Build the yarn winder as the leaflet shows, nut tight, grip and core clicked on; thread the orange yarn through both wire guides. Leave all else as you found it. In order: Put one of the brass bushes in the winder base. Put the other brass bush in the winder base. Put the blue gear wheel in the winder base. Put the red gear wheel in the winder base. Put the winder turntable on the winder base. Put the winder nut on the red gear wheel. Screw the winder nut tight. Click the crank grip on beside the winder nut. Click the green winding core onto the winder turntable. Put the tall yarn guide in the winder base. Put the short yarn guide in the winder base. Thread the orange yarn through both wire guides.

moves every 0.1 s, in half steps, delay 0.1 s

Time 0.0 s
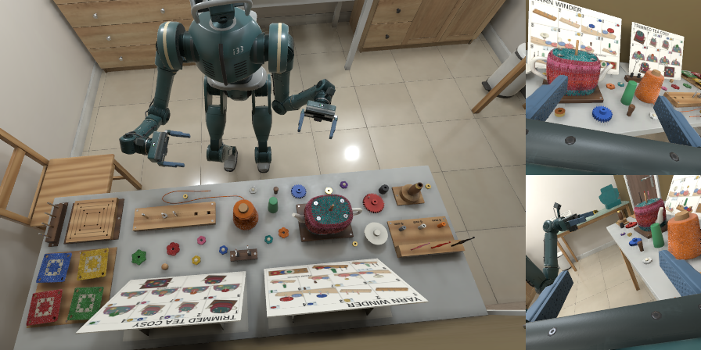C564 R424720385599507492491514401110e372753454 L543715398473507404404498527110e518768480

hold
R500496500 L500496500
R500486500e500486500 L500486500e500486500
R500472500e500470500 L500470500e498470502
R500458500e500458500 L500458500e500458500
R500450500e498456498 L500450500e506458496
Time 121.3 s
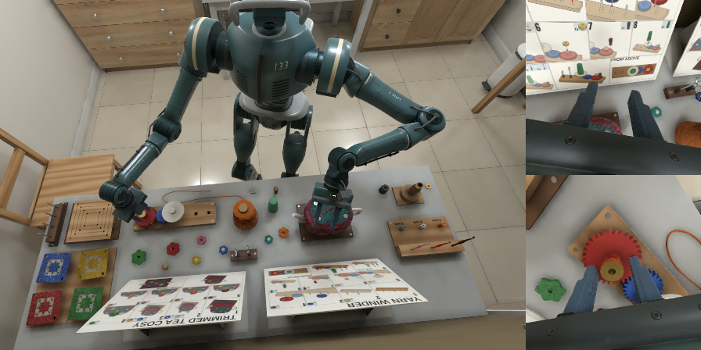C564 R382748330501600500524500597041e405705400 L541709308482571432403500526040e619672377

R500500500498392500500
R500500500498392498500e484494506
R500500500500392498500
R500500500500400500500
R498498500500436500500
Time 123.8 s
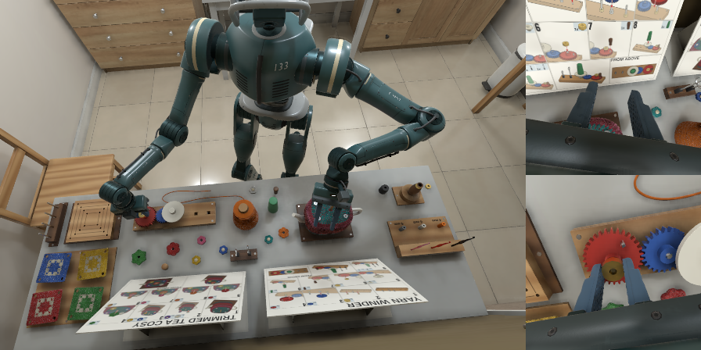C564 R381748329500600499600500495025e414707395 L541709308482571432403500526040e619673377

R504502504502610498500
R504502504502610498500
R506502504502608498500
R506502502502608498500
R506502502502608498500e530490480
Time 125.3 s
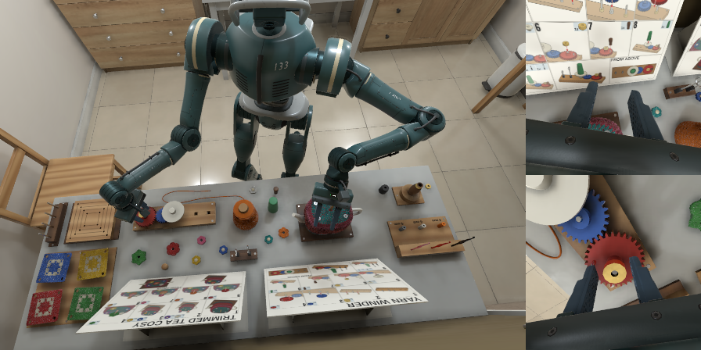C564 R382748330501600501492501400041e425705389 L541709308482571432403500526040e619672377

R498500502498392500500
R500502500498390498500
R500500500500392498500
R498500500500392500500
R500500500498392500500
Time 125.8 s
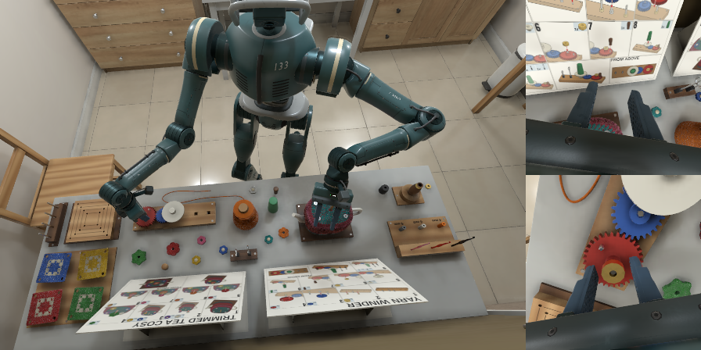C564 R382748330500600501581500441041e419707393 L541709308482571432403500526040e619672377

R500500500498390498500
R500500500500390498500
R500500500500392500500
R500500500500392500500
R498500500498392498500
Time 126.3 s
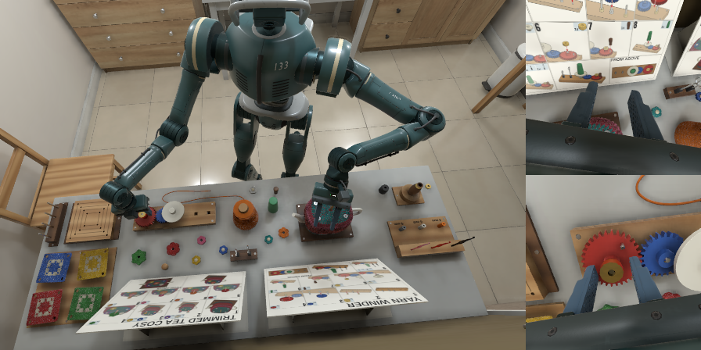C564 R382748330500600501592500539041e412707396 L541709308482571432403500526040e619672377

R498500500498392498500
R500500500500390500500
R500500500500390500500
R498498500500392498500
R500498500498392498500
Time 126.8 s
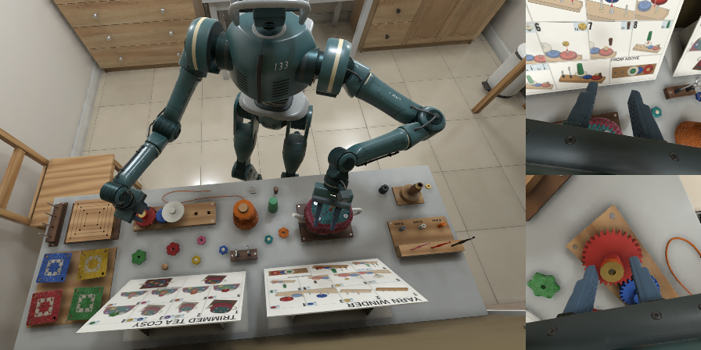C564 R382748330500600500514500599041e405705400 L541709308482571432403500526040e619672377

R500500500498392498500
R500502500500392498500
R498500500500392500500
R498500500498398500500
R500498500498438498500
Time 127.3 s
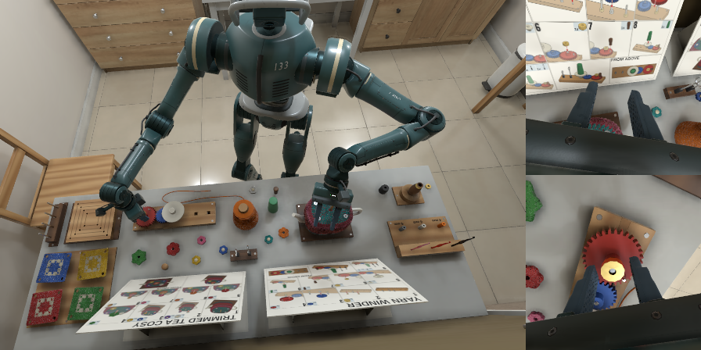C564 R382748330500600500424500565041e399702402 L541709308482571432403500526040e619672377

R502498500500478498500
R500500500500496500500
hold
R500500500500502500460
hold
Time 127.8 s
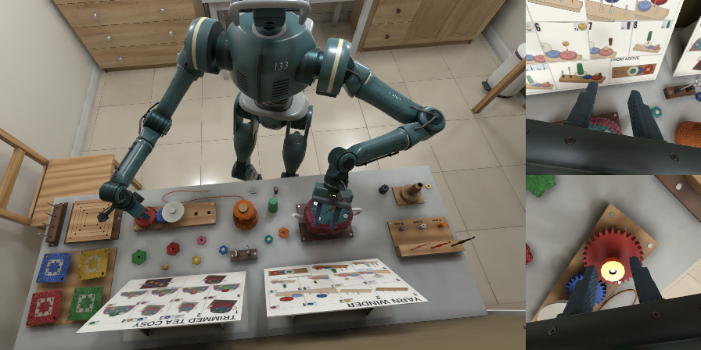C564 R382748330501600500418501557038e399702402 L541709308482571432403500526040e619672377

R498500500500508500500
R498500500502546502500e514508494
R498500500502586502500
R498500500500606502500
R498500500500608502500
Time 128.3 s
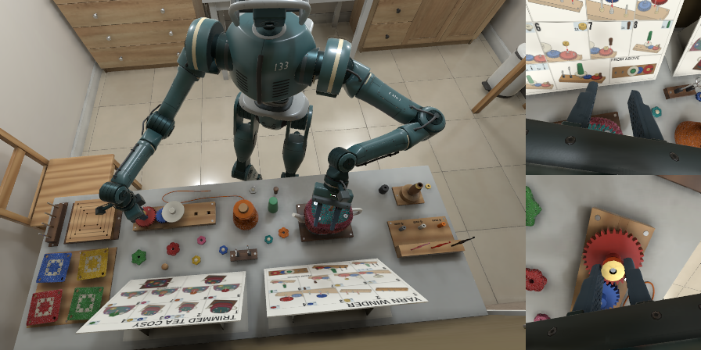C564 R382748329501600500459500591027e402704401 L541709308482571432403500526040e619673377

R498500500502608502500
R498500502502610502500
R498500502502610502500
R500500502502608500500
R500500502502608500500
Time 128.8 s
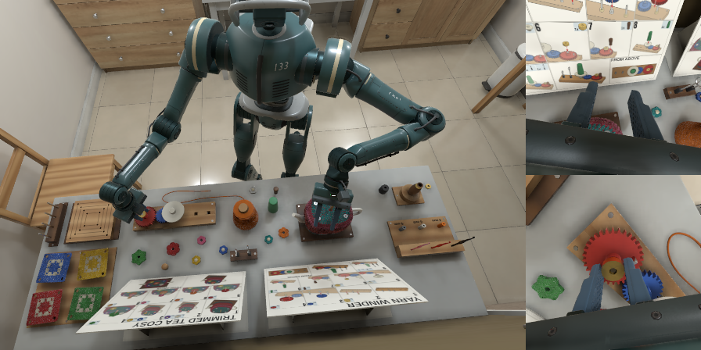C564 R382748329501600499557500582027e408706399 L541709308482571432403500526040e619673377

R500500502502608500500e528504484
R500500504502610500500
R502500504504610500500
R502500504504608500500
R502500504502608500500
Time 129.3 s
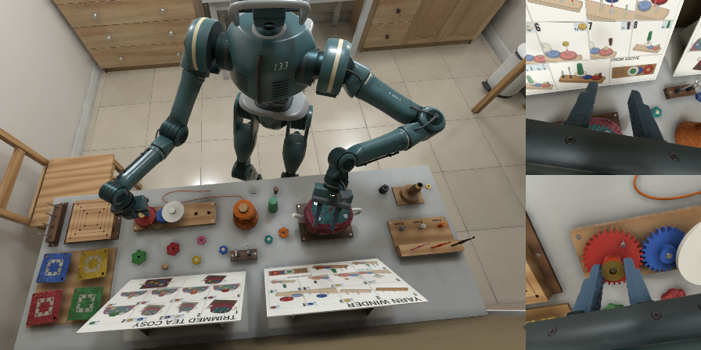C564 R381748329500600500600500494027e414707395 L541709308482571432403500526040e619672377

R504500504502608500500
R504500502502608498500
R504500502502608498500
R504500502502610500500
R506500502502608500500
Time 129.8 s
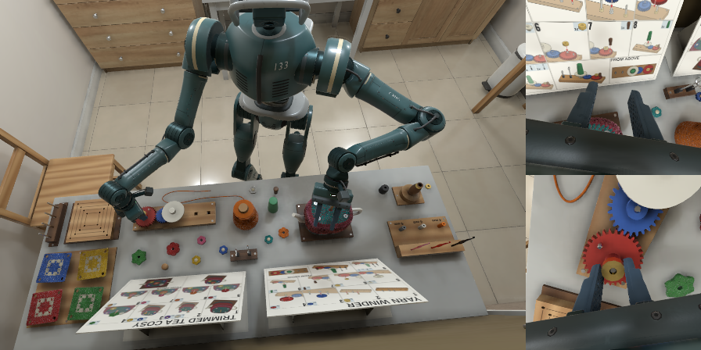C564 R381748329500600499546499411027e421707392 L541709308482571432403500526040e619672377

R506500502502608498500
R506500500502608498500
R506500500502600498514
R506500500502562498500
hold
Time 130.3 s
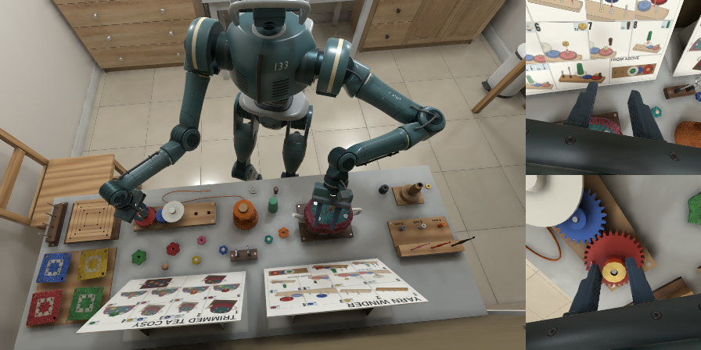C564 R381748330501600500461500408041e426705388 L541709308482571432403500526040e619672377

R500500498500504500500
R500500498500492500500
R502500500500454500500
R500500500500412500500
R498500502498394500500
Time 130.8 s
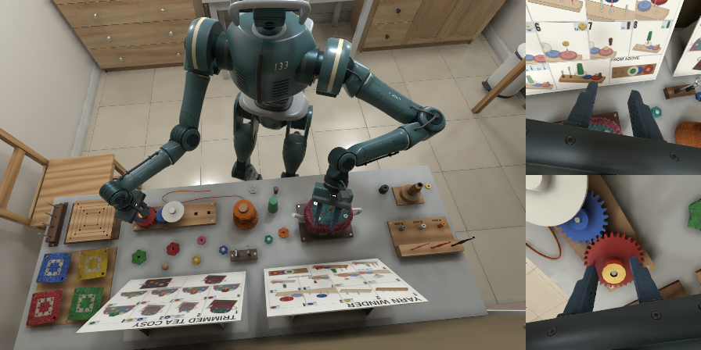C564 R382748329501600500492500400041e424705389 L541709308482571432403500526040e619672377

R500500502498392498500
R500500500500392498500
R500500498500390500500
R500500500498392500500
R500500502498392498500
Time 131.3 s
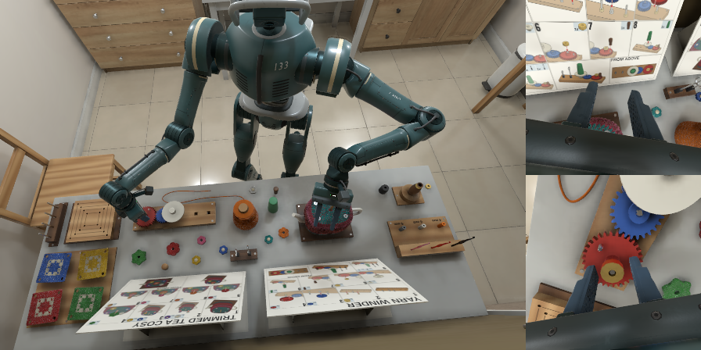C564 R382748329501600500581499441041e418707393 L541709308482571432403500526040e619672377

R500500502500392498500
R498500500500390500500
R498500500500392500500
R500500500500392498500
R500500500498392498500
